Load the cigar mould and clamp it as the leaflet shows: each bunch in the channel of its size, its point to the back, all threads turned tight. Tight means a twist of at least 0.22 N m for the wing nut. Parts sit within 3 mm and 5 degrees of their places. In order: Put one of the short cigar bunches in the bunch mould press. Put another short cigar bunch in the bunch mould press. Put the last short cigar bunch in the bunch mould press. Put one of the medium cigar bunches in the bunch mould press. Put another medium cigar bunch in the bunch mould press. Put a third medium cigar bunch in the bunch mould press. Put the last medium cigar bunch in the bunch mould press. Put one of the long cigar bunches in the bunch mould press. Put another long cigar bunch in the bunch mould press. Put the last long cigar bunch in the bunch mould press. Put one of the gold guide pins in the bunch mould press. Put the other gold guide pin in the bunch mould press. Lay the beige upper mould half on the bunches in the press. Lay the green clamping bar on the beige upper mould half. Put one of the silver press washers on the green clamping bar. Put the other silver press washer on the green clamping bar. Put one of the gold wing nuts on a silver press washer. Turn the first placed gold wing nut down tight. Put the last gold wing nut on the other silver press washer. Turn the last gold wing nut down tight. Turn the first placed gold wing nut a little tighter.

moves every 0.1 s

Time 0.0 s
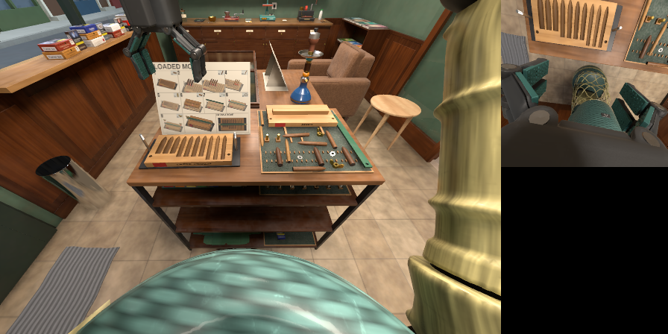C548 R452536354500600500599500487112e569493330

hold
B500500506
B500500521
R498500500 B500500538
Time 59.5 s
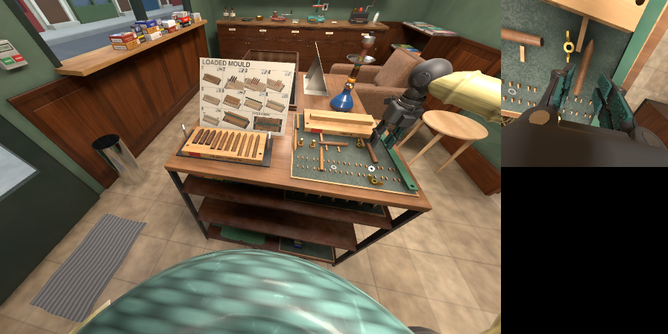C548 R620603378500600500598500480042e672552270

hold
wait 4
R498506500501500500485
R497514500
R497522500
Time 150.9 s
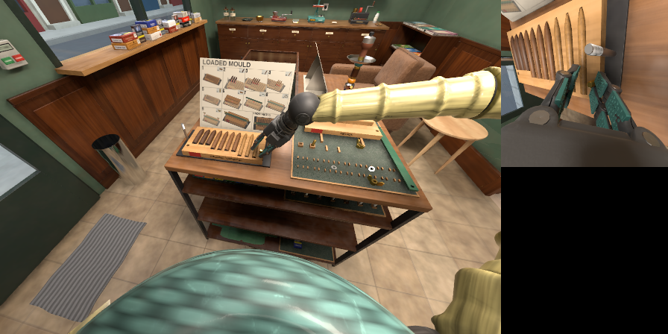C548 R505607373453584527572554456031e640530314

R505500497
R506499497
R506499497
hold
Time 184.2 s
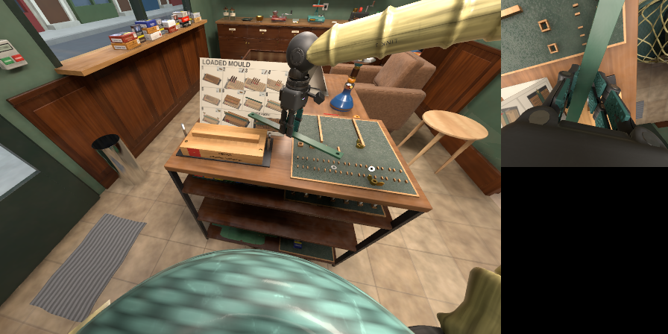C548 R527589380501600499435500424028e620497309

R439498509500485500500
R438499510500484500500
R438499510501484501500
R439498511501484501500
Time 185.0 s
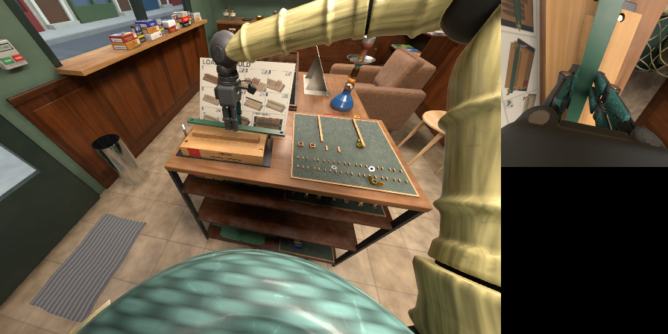C548 R476590389501600499476500403028e581502334

R468501508501492501500
R481499505500495501500
R491499502500498501500
hold
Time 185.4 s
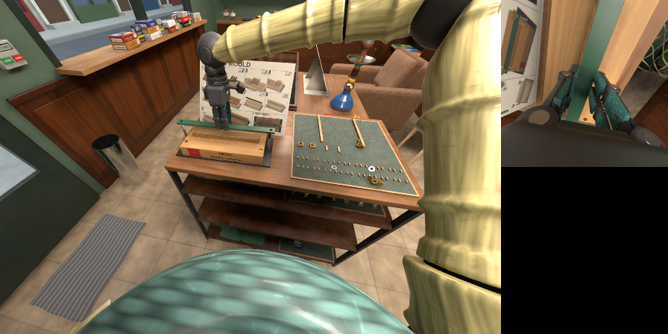C548 R469591391500600500482500402028e573505338

hold
R500497500
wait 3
R501498499
hold
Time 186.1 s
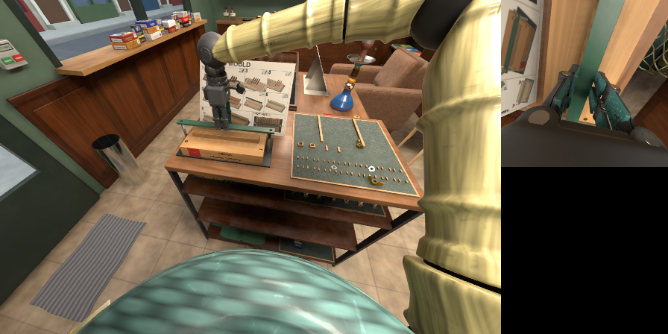C548 R469591391500600500482500402028e573505338

hold
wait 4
R499498500
R498499501500500499500
R498501501
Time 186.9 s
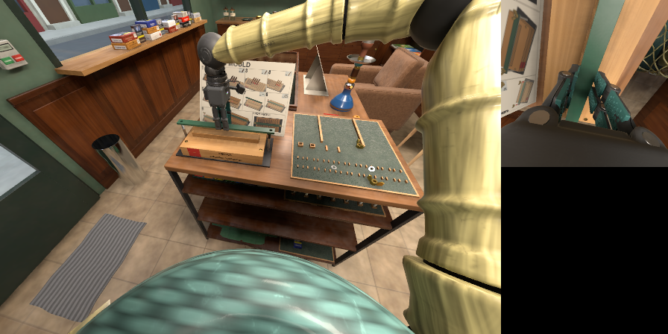C548 R469591391500600500482500402028e573505338

R498502500
R500502500
R500502500
R500503500
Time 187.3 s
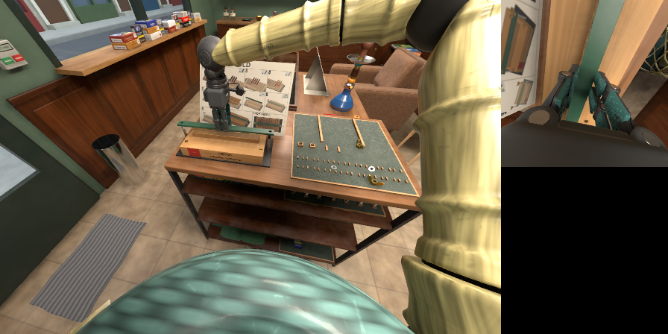C548 R469593392501600500482500402028e572506339

R500503499
R500503499
R500502499
R500503500
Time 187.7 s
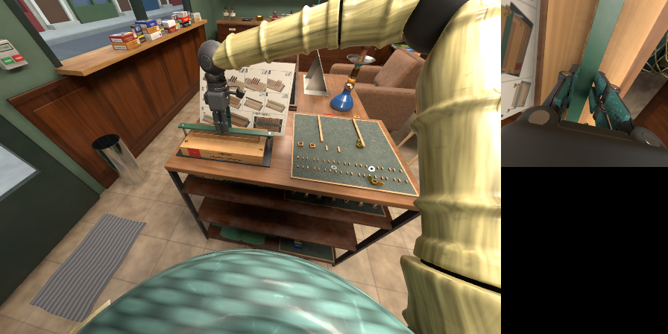C548 R469595392501600500482500402028e572507340

R500503500
R500503499
R500502499
R500502499
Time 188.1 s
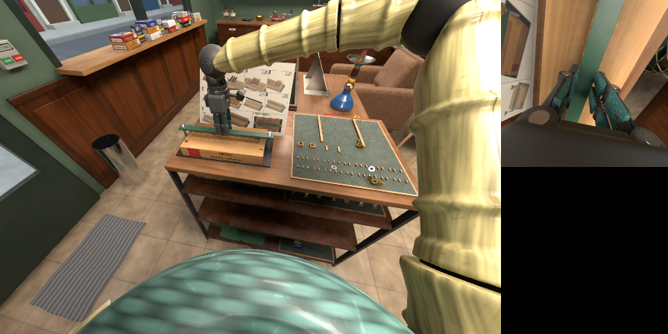C548 R469598392501600500482500402028e572508340

R500503499
R500502499
hold
R500498500
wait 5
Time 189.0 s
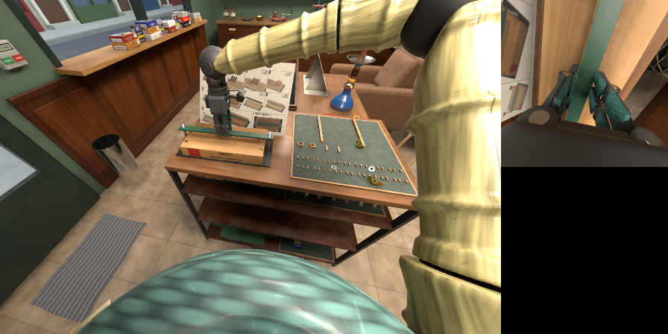C548 R469599392500600500482500402028e572508341

R500500499500500499512
hold
hold
hold
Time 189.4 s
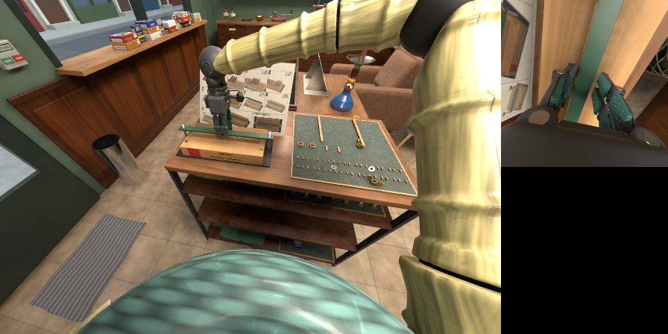C548 R469599392501600500482500402040e572508341

hold
hold
R500496500
R502491500500499501500
R508482498500497502500
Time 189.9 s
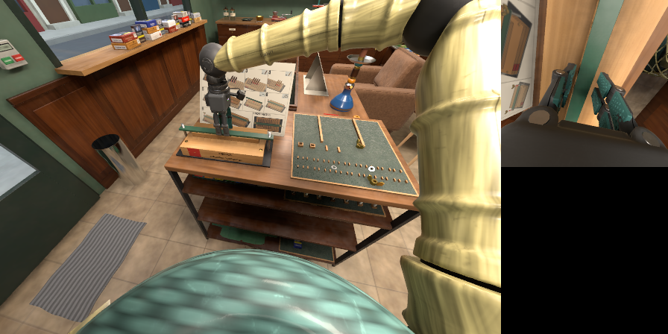C548 R470596392500600500484500401040e573508340

R516476495501494504500
R531478491501490509500
R545484488500485512500e570510482
R556492486499481515500e575505471
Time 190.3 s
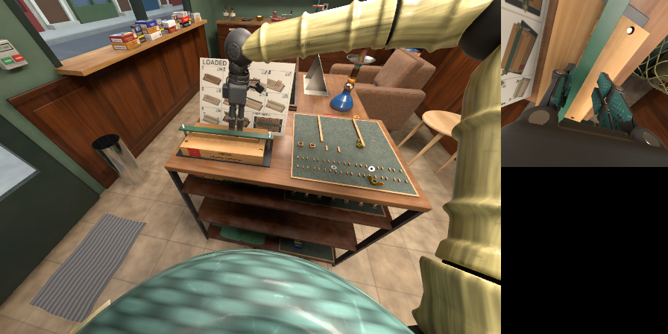C548 R485588387486599500502500400040e593508334

R559498483498479516500e572501463
R558499482497480516500e571516466
R557500484495481515500e570537474
R559502485494480515500e566549476
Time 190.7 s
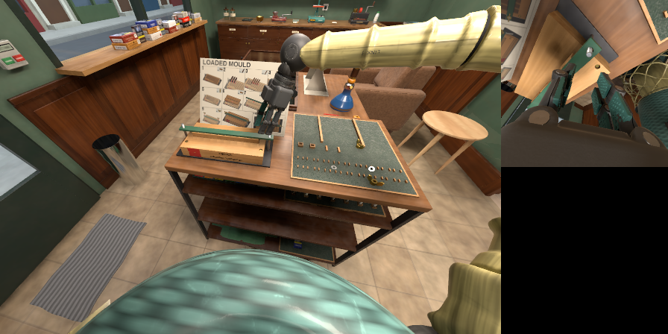C548 R510587380464593488532500405040e624516320

R562502483492478515500e560550474
R563504480491478515500e549544474
R564508481490478515500e540541476
R564517482488477514500
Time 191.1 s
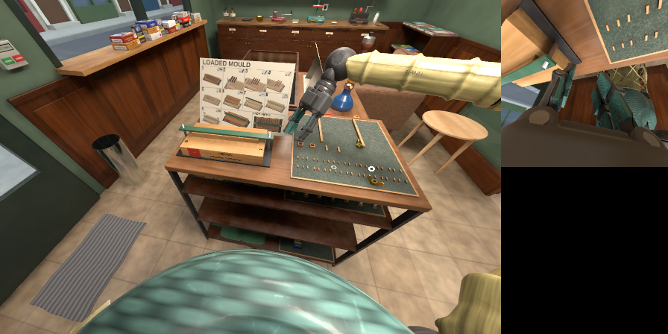C548 R534589373452582467557501418040e647535308

R564525481487477512500
R563530481486478511500
R561531482486479510500
R553529484487481508500
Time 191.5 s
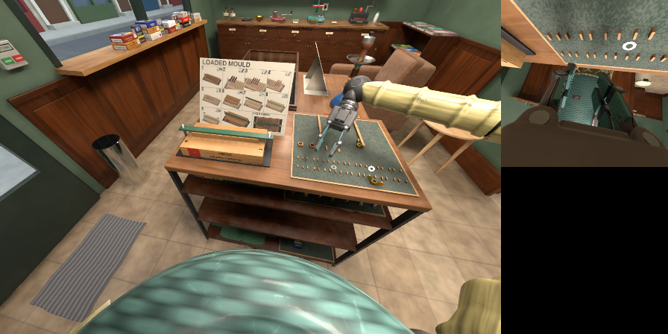C548 R564602364455562436582500443040e656552302

R541524487489484505500
R526516492492489503500
R513508496496494501500
R505503498
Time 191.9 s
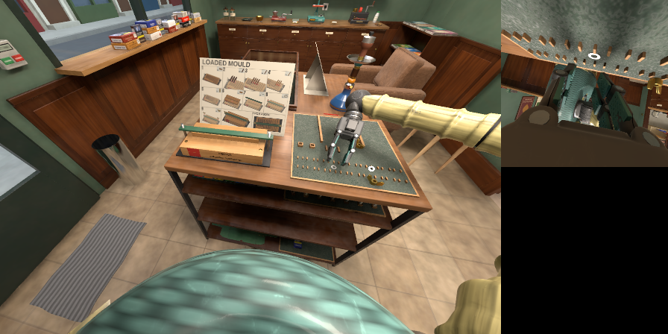C548 R575608361461554425589500454040e658558302

R501501500499499499500
hold
hold
hold
hold
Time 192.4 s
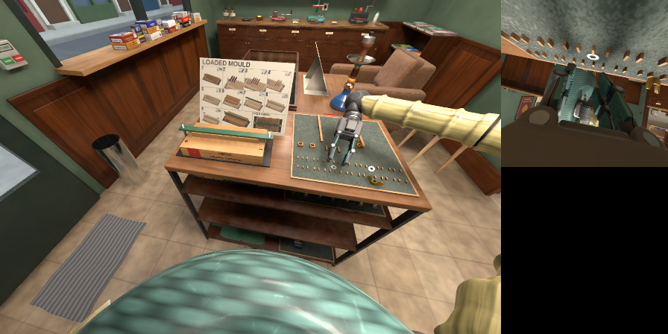C548 R575608361462553424589499455040e657558303

hold
R499500500
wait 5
R500502499500500501486
R500506499499500501500
R501510499499500501500
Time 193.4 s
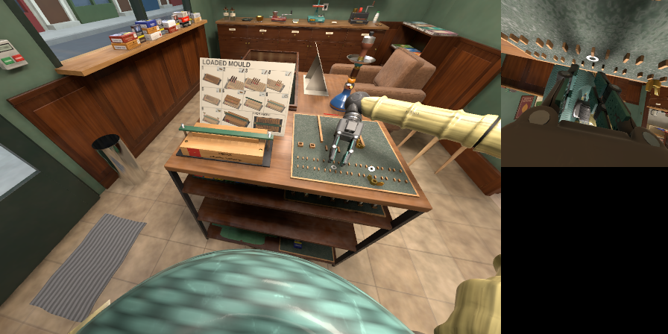C548 R575609361462552424589500455025e657559303

R501511500499499501500
R500508500
R499505500
hold
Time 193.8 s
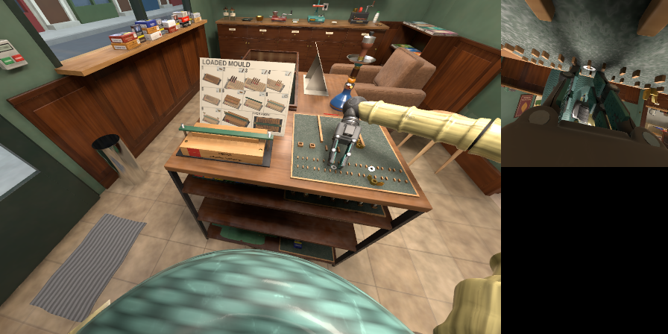C548 R575613361462551423590500455026e657560303

hold
hold
R500502499
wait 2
R499502500500500500490
hold
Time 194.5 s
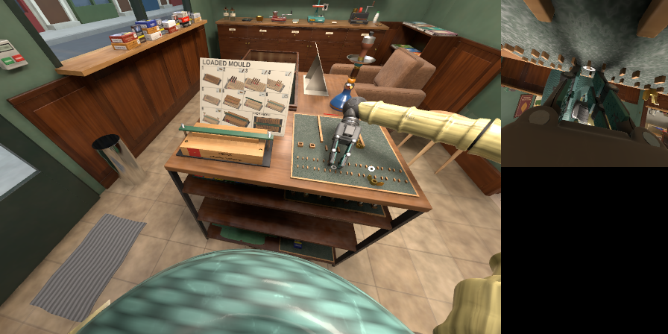C548 R575613361462551423590500455019e657561304

hold
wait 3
R500499499
R500496500
R499490504
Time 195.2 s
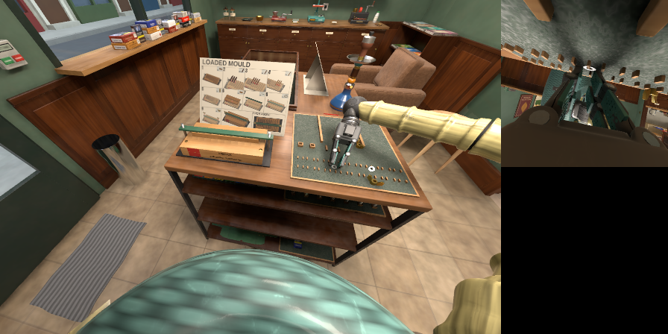C548 R575613361462551423590500455018e657560303

R499486508
R499489515
R499495522
R499499528
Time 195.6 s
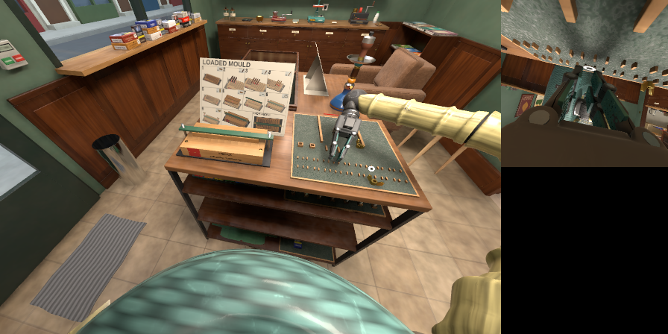C548 R575608367462552423589500455018e654559308

R499500531501500499500
R499501531
R499502529
R499504524
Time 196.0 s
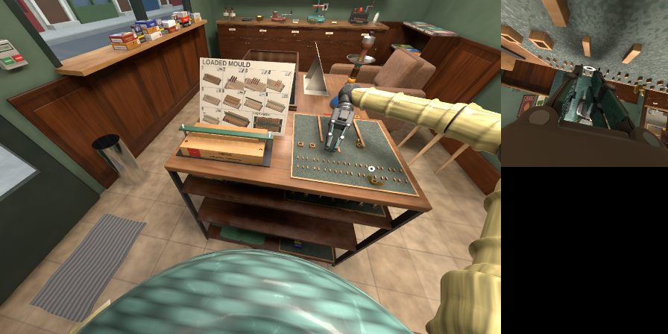C548 R575609381462552424589500455018e646559317

R499505518
R499504511
R499503505
R500503501
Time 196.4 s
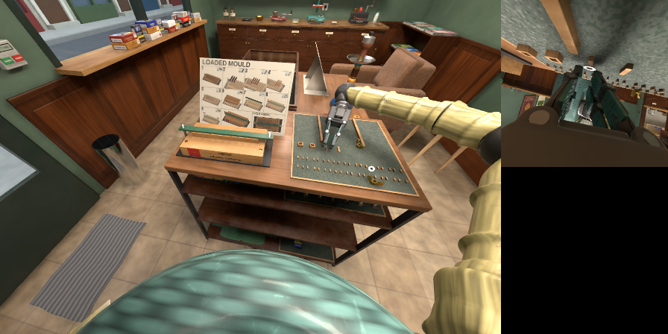C548 R575611386462552424590500455018e643560321

R500503500
hold
hold
R499501500
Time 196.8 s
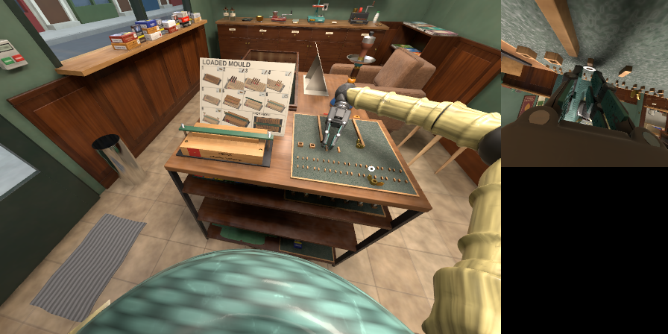C548 R575611386462553424590500455018e643560321

hold
hold
R499500500
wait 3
R500500500500500500509
hold
hold
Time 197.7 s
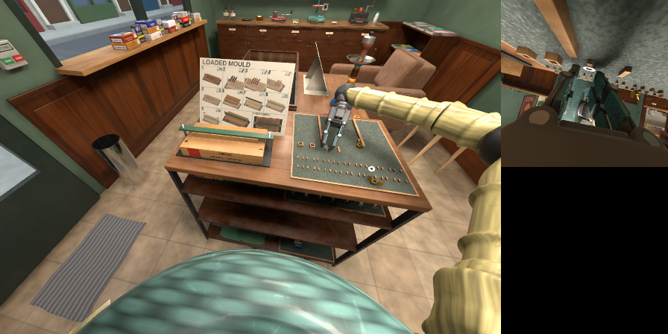C548 R575611387462553424590500455027e643560321

hold
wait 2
R499498500
R499495500502500499500
R499491500506499497500
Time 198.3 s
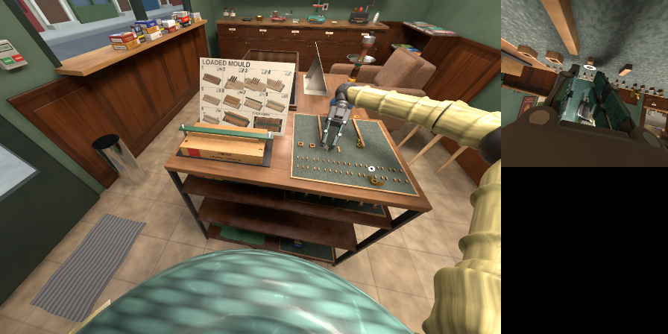C548 R575610387463555425590500456027e643560321

R499488499512497494513
R500492499522494490500
R500497500532491487500
R500500501539489486500
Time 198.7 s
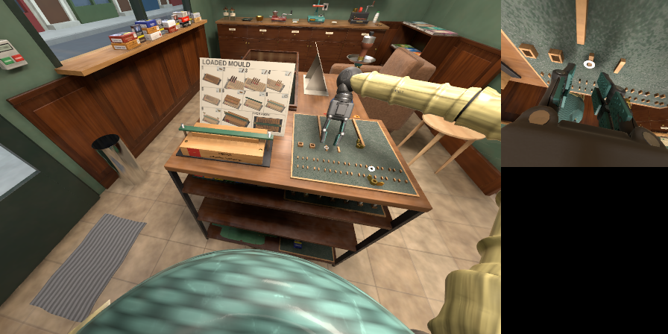C548 R575608386481584448594500466040e646551315

R501501501541489487500
R501501501537490490500
R500502501529493493500
R499502501518496496500
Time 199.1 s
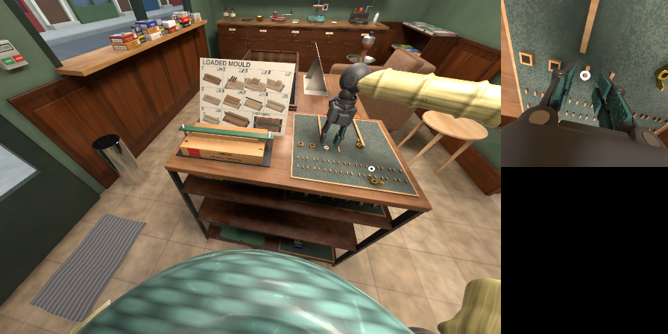C548 R575609387498600493598501479040e655544302

R499501501509498498500
hold
hold
hold
hold
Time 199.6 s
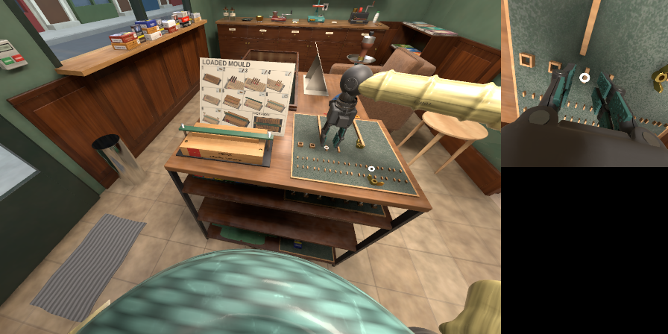C548 R575609387499600498598501480040e656544299

hold
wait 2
R500504499501499500487
R500508498
R500511498
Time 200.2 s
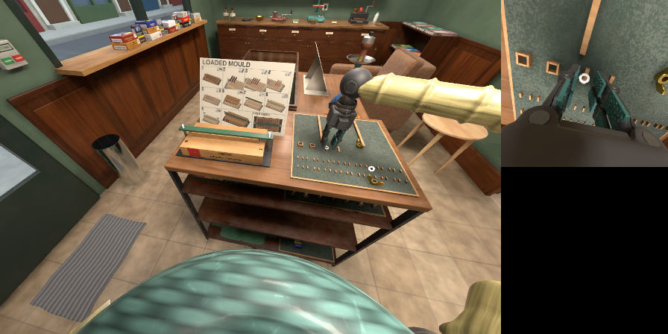C548 R576611387499600499598501481027e657545299

R499513499
R499510499
R499505500
hold
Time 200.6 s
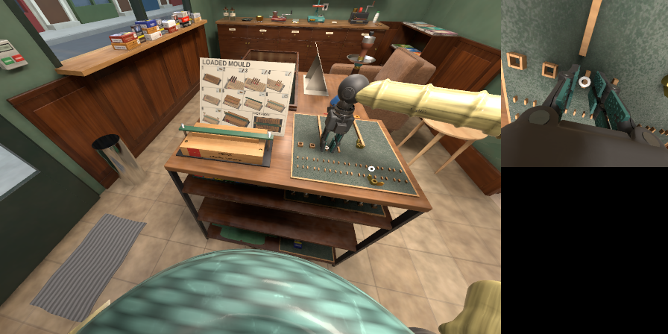C548 R575615386499600499598501480027e657546299

hold
R500499500500500499482
hold
hold
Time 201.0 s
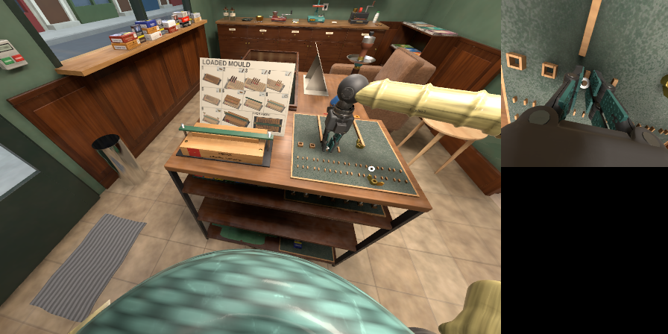C548 R576615386500600499598500480015e657546299

hold
hold
R499500500500500500494
R499500500500500500504
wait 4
R499498500
R498496500
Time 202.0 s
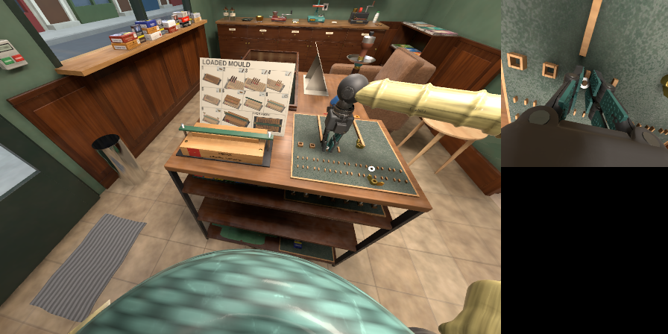C548 R575615386499600499598500480015e657546299

R492490501
R483483502
R469474504e486489516
R456468505
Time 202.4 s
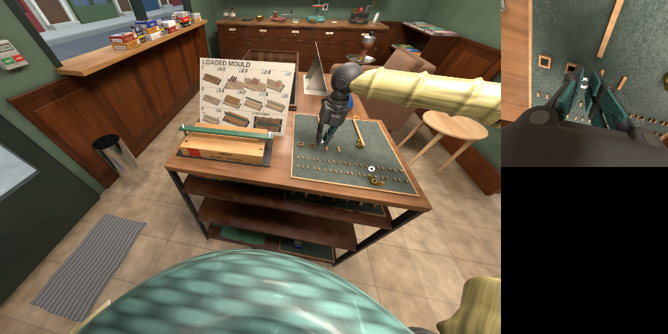C548 R565606388499600499598500480015e653543304

R445465507500500500500
R437465508
R435471508
R435477508
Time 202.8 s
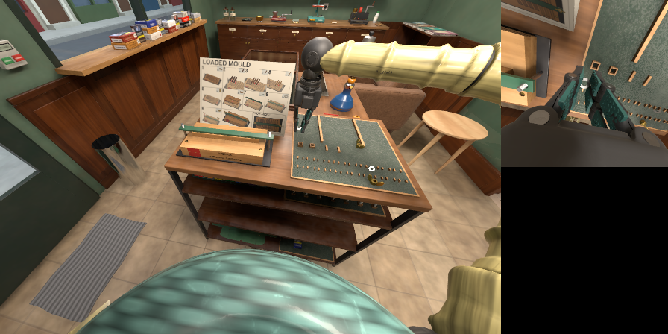C548 R542593391500600499598500480015e637532318

R436486509
R436493508e456493532
R435498508501500501500
R435500508
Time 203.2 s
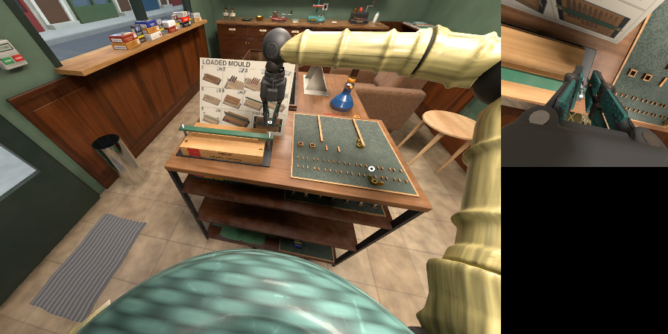C548 R510589395500600499598500480015e616527332

R436499508
R436499508
R436500508
R436500508
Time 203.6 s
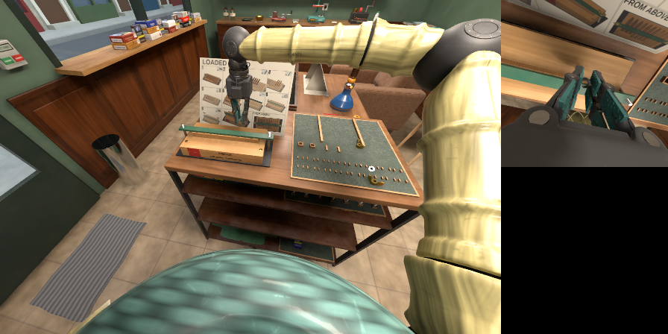C548 R486589398500600499598500480015e592525344

R436500508
R436500508
R436500509
R436500509
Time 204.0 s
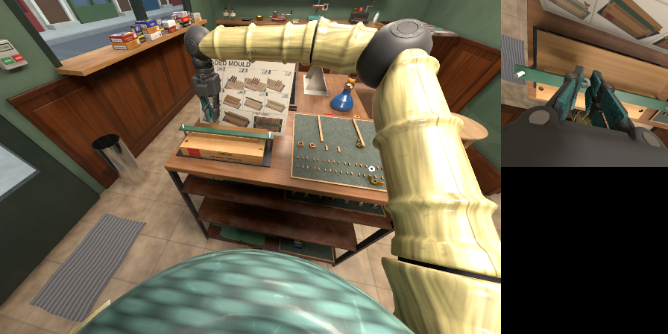C548 R454589402500600499598500480015e565526350

R438501508
R442502508
R452502507
R464502505
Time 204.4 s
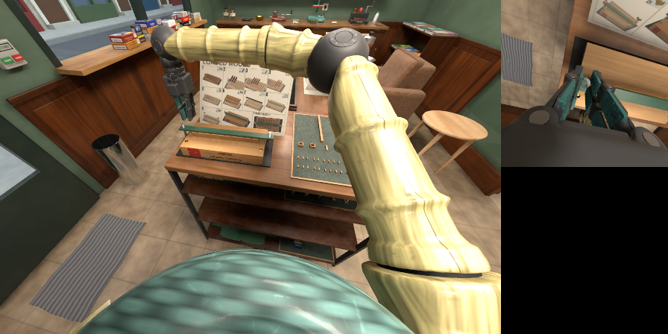C548 R430590405500600499598500480015e540529352

R479501503
R491501502
hold
hold
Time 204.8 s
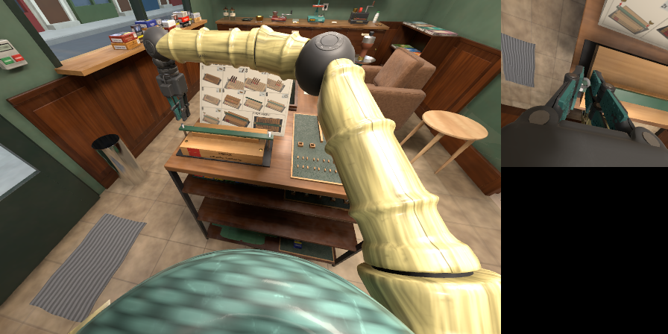C548 R426590406500600500598500480015e534530352

hold
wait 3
R501500501
hold
hold
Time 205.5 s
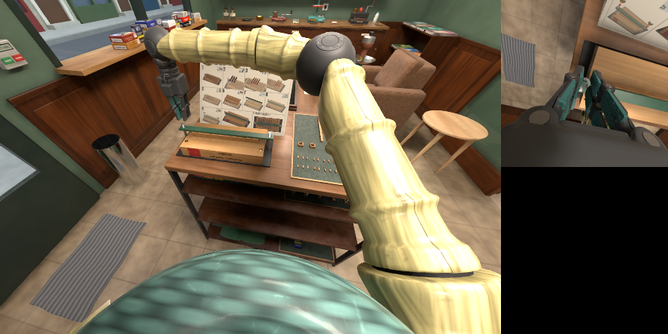C548 R426590406500600500598500480015e534530352

hold
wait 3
R499501496
R498503491
R497505487
